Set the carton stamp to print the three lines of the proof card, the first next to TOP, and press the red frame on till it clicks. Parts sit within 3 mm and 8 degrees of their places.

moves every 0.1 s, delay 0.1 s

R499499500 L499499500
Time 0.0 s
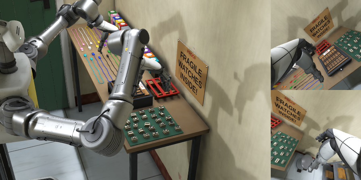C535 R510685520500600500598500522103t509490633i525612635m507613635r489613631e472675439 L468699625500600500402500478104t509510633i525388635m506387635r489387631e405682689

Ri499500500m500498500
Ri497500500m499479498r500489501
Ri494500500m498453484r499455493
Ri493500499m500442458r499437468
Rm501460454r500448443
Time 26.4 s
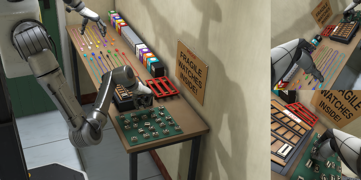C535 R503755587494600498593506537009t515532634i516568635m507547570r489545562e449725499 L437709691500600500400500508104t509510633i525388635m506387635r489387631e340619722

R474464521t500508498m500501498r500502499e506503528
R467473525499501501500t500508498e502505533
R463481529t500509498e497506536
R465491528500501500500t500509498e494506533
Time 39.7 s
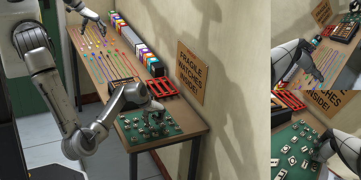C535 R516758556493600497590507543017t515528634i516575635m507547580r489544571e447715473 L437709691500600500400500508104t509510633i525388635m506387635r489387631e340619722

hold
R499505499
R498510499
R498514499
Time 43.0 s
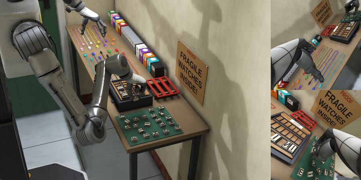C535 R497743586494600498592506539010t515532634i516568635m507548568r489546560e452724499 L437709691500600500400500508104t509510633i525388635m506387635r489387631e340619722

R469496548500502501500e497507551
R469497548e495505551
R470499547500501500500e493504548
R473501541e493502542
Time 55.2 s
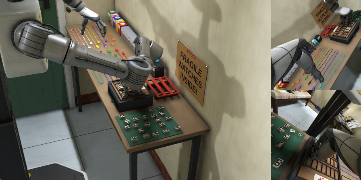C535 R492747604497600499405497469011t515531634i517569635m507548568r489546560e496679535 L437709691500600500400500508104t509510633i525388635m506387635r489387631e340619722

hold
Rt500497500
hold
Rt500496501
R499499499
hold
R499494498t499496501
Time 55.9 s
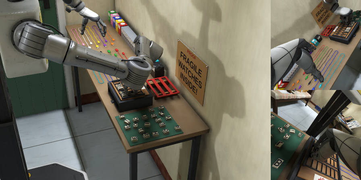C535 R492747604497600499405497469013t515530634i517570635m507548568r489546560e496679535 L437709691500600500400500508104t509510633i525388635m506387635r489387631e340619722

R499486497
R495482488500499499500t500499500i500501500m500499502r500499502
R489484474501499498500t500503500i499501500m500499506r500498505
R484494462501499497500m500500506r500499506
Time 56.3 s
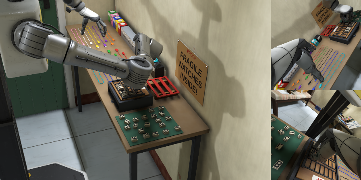C535 R491743603498600499405498468017t514526635i517570635m507548569r489546561e497677532 L437709691500600500400500508104t509510633i525388635m506387635r489387631e340619722

R482508458502498496500m500501505r500499506
R483520459501497496500m499501504r500499506
R484527463501498497500e493510467
R486529469501499498500m500500502
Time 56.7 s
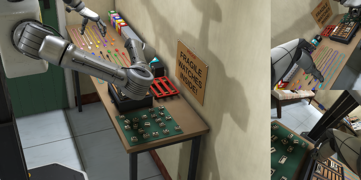C535 R485745587504600501406504466014t515529635i516571635m507548576r489544569e497679515 L437708690500600500400500508104t509510633i525388635m506387635r489387631e340619722

R490527476501499498500m500500502r500500501
R494520484m500500502
R497512492m500500502
R499505498
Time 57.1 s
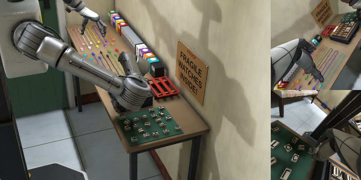C535 R481756577507600503407507464014t515529635i516572635m507548578r489544571e494683506 L437709691500600500400500508104t509510633i525388635m506387635r489387631e340619722

Rm500499501
Rm500499501
hold
hold
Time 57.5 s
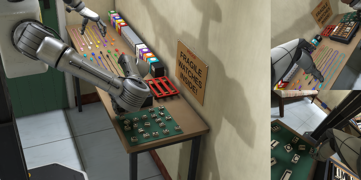C535 R481758577507600502407507464014t515529635i516571635m507547580r489544571e493684506 L437709691500600500400500508104t509510633i525388635m506387635r489387631e340619722

R498502499i500501500
R497505499
R497512499
R498517499
R499514499
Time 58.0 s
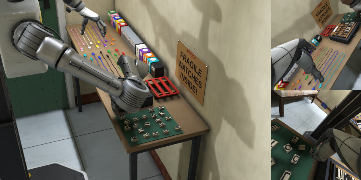C535 R480760577506600502407507464014t515529635i516572635m507547580r489544571e493685506 L437709691500600500400500508104t509510633i525388635m506387635r489387631e340619722

hold
hold
Rt501504500i500498500
Rt501507500i500495500
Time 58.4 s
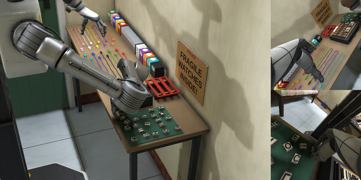C535 R480764577506600502407507464014t515529635i516572635m507547580r489544571e492687507 L437709691500600500400500508104t509510633i525388635m506387635r489387631e340619722

hold
Rt500503499i500498499
Rt501506498i501494498m500500499r500500499
Rt501510497i501491497m500500496r500500497
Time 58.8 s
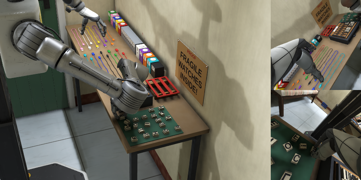C535 R480764577506600502407507464010t516533635i516571636m507547580r489544571e492687507 L437709691500600500400500508104t509510633i525388635m506387635r489387631e340619722

Rt501509497
R499499499t500509497m500500497r500500497
R499498499t500509498m500500497r500500497
R500497499t500509498m500500497r500500497
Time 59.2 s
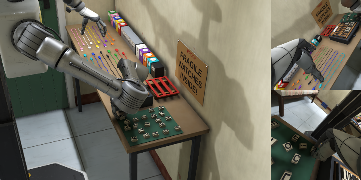C535 R480764577507600502407507464008t516534634i516570635m507547576r489544568e492687507 L437709691500600500400500508104t509510633i525388635m506387635r489387631e340619722

R500495499t500508498m500500497r500500497
R499487500t500508497m500500497r500501497
R499478501500502500500t500508497m500500497r500501497
R499473504500514500500t500509498m500500497r500501497
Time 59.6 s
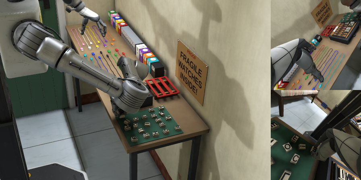C535 R480760578507600503407507464009t516534634i516570635m507547572r489544564e492686506 L437709691500600500400500508104t509510633i525388635m506387635r489387631e340619722

R499473507500529500500t500509498m500501497r500501498
R498475511500541500500t500509498r500501498
R497477514500547500500t500508498m500501498r500501499
R497479518500550501500t500508498r500501499
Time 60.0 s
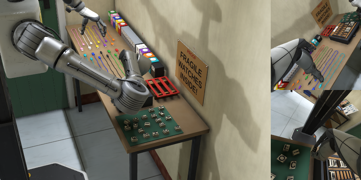C535 R480749581508600499401508507009t516534634i516570635m507548568r489546561e492683500 L437709691500600500400500508104t509510633i525388635m506387635r489387631e340619722

R497482521501551500500t500508498
R497485523501551500500t500509498
R496488525501550500500t500509498
R496490526501551500500t500509498
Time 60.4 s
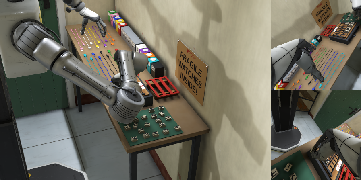C535 R479742590505600494430508571009t516534634i516570635m507548567r489546560e488686492 L437709691500600500400500508104t509510633i525388635m506387635r489387631e340619722

R495492527501551499500t500508498e476537503
R495494528502551499500t499508497e470546514
R495496528501550499500t499508497e467550525
R496498528501550499500t499509498
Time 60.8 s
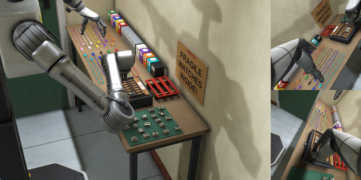C535 R477740600500600492485508599009t516534634i516570635m507548567r489546560e480699493 L437709691500600500400500508104t509510633i525388635m506387635r489387631e340619722

R496499528501551498500t499509498
R496501528500551498500t499509498
R495501528500550498500t499509498
R495502527499546499500t499508498e468523561
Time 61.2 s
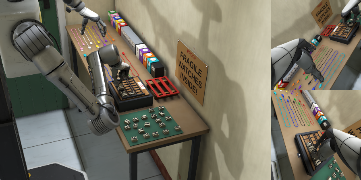C535 R476739612495600494553508584009t516534634i516570635m507548567r489546560e465718510 L437709691500600500400500508104t509510633i525388635m506387635r489387631e340619722

R494503526499540499500t499508498e484509555
R495504524499530498500t499509497e493501544
R497504519500520498500t499509497
R498503511500510499500t499508498
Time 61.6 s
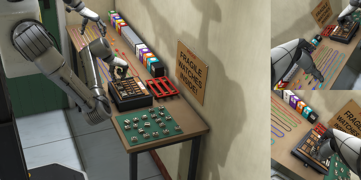C535 R474741624493600497592508539009t516534634i516570635m507548567r489546560e457723532 L437709691500600500400500508104t509510633i525388635m506387635r489387631e340619722

R498502504t499508498
R499501500t499508498
Rt499509498
Rt499509498
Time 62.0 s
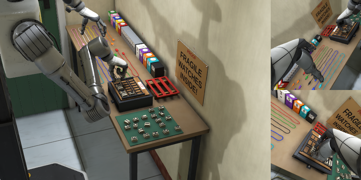C535 R474742626493600498594507534009t516533634i516570635m507548567r489546560e455724537 L437709691500600500400500508104t509510633i525388635m506387635r489387631e340619722

Rt499509498
R499500499t499509497
R499506498500500501500t499508497
R500513498500499502500t499508497
R500515498t499508498
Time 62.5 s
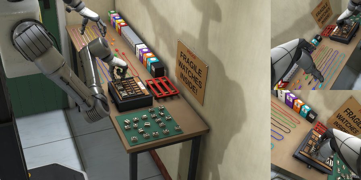C535 R474744626492600497594508535009t516534634i516570635m507548567r489546560e454724536 L437709691500600500400500508104t509510633i525388635m506387635r489387631e340619722

R500512498500500501500t499509498
R499507498t498509498
Rt498509498
Rt498509498
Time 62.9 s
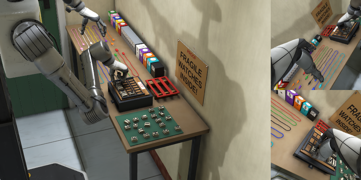C535 R474748626491600497593509535009t516533634i516570635m507548567r489546560e453725535 L437709691500600500400500508104t509510633i525388635m506387635r489387631e340619722

Rt498509498
Rt499507498i501494499
Rt499502500i500498500
R500500499t500499500i500501500
hold
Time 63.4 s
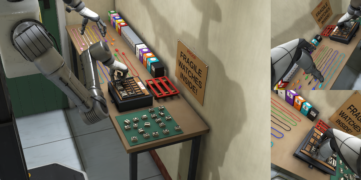C535 R474748626491600497593509535010t516533634i516570635m507548567r489546560e453725535 L437709691500600500400500508104t509510633i525388635m506387635r489387631e340619722

Ri500502500
Rt500500499
Rt500499499i500504500
Rt500498500i500505501
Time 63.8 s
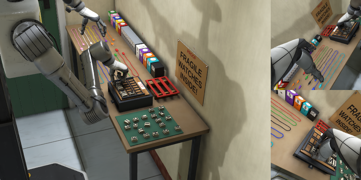C535 R474748626491600497593509535012t515531634i516570634m507548567r489546560e453725535 L437709691500600500400500508104t509510633i525388635m506387635r489387631e340619722

Ri500506501
hold
Ri499506501
R501500500t500501500i499507501
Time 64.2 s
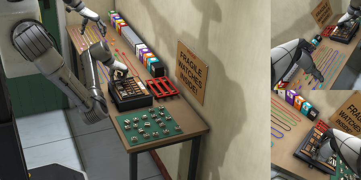C535 R474748626491600497593509535014t515529634i517570634m507548567r489546560e453725535 L437709691500600500400500508104t509510633i525388635m506387635r489387631e340619722

R501498500
R501491498i499508502
R501482494500497500500i499508502
R503475482500485500500m500500501r500500501e520491481
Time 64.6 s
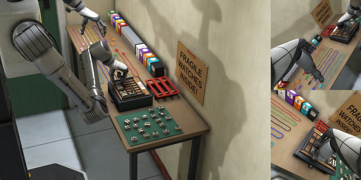C535 R474747626491600497593509535015t515530634i516574635m507548567r489546560e453725535 L437709691500600500400500508104t509510633i525388635m506387635r489387631e340619722

R506473469500471499500t500498500i501498500m500499506r500498505e532485458
R509481458500459499500i501496500m500498508r500497507e536479435
R510491452500452500500m500498508r500497507
R510500450501450501500t500499500m499500506r500499506
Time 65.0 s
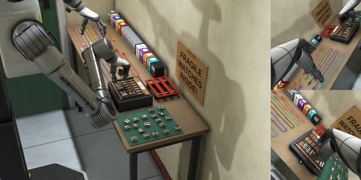C535 R476738618493600495580508559017t515529634i516577636m507547571r489545563e464719520 L437709691500600500400500508104t509510633i525388635m506387635r489387631e340619722

R509505451501449501500
R509510452501449501500
R509513452501449501500m500500502r500500501
R510516452501450502500m500500502
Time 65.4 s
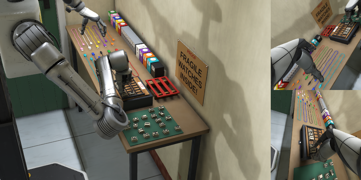C535 R481740596500600491513509599017t515528634i517575636m506547578r489543570e475702489 L437709691500600500400500508104t509510633i525388635m506387635r489387631e340619722

R510519453501451502500
R510522456501455502500e514464486
R508524459501461501500
R506524467500470501500
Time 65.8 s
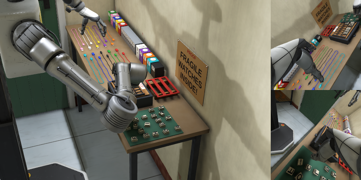C535 R485748577504600494448508585017t515528634i517575636m506547580r489543571e482682476 L437709691500600500400500508104t509510633i525388635m506387635r489387631e340619722

R504523476500480501500
R502516487500490501500
R500509494
R499503498499499500500
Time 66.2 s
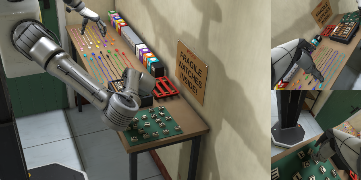C535 R487756568505600496425506565017t515528634i517575636m506547580r489543571e483681475 L437709691500600500400500508104t509510633i525388635m506387635r489387631e340619722

hold
hold
R499505499
R498510499
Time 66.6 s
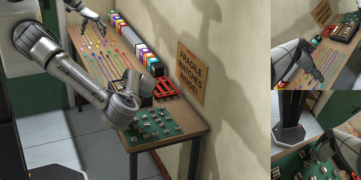C535 R487758567505600495423507564017t515528634i517575636m506547580r489543571e483681476 L437709691500600500400500508104t509510633i525388635m506387635r489387631e340619722

R497514498500499500500
R498514498
R499509499
hold
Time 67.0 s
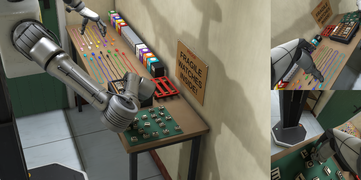C535 R487762567505600495423507563017t515528634i517575636m506547580r489543571e482684477 L437709691500600500400500508104t509510633i525388635m506387635r489387631e340619722

hold
Rt500504500i499495500
Rt501505500i500494500
Rt501505500i500493500
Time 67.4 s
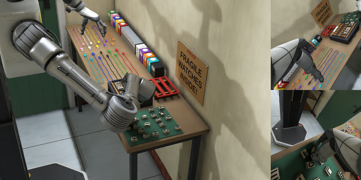C535 R486763567505600495423507563014t515530634i516572636m506547580r489543571e482684477 L437709691500600500400500508104t509510633i525388635m506387635r489387631e340619722

Rt501504500i501493500
Rt500502499i500495498
Rt501507498i501491497m500500498r500501498
Rt501510497i501491497m500500496r500500497
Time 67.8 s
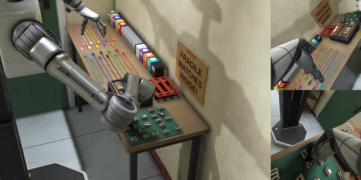C535 R486764567505600495423507563010t515531634i517568636m506547580r489543571e482684477 L437709691500600500400500508104t509510633i525388635m506387635r489387631e340619722

Rt501510498r500500497
R500499499t501509498m500500497r500500497
Rt501509498m500500497r500500497
R499498499t501509498m500500497r500500497
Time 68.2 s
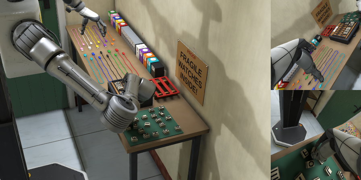C535 R487764567505600495423507563009t515532634i517568635m507547576r489544567e482684477 L437709691500600500400500508104t509510633i525388635m506387635r489387631e340619722

R499497499t501509498m500500497r500501497
R499491500t501509498m500500497r500501497
R499482501
R498473509500508500500t501509498m500500497r500501498
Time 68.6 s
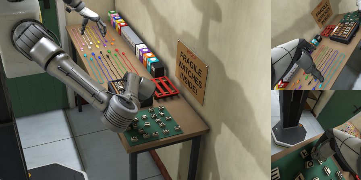C535 R487761567505600495423507563009t515532634i517568635m507547572r489545563e482683477 L437709691500600500400500508104t509510633i525388635m506387635r489387631e340619722

R495466522500523500500
R491466533500537500500t501509498m500501497r500501498
R490470540500545500500
R488476544501549500500
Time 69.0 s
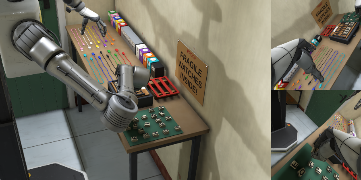C535 R484748577503600493451508587010t515532634i517568635m507548569r489546561e482682475 L437709691500600500400500508104t509510633i525388635m506387635r489387631e340619722

R489481547501550499500e479554528
R488485549501551499500
R488488550501552499500
R488491550501552498500
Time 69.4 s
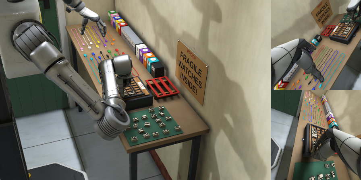C535 R480741597497600492519508598010t515532634i517568635m507548568r489546560e475701486 L437709691500600500400500508104t509510633i525388635m506387635r489387631e340619722

R488494550500551498500
R487496550500548499500
R487499550500544499500e477518585
R488502546499535498500e487503572
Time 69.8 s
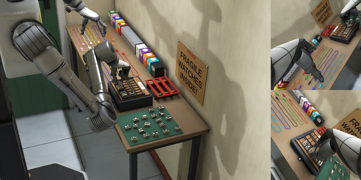C535 R476739615493600496573508568010t515532634i517568635m507548568r489546560e463720518 L437709691500600500400500508104t509510633i525388635m506387635r489387631e340619722

R490505538499525498500e490498556
R493507525500515499500
R496506511
R498503502
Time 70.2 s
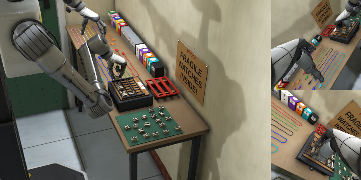C535 R472741632493600498594507534010t515532634i517568635m507548568r489546560e457721541 L437709691500600500400500508104t509510633i525388635m506387635r489387631e341619722

hold
hold
hold
R499507500
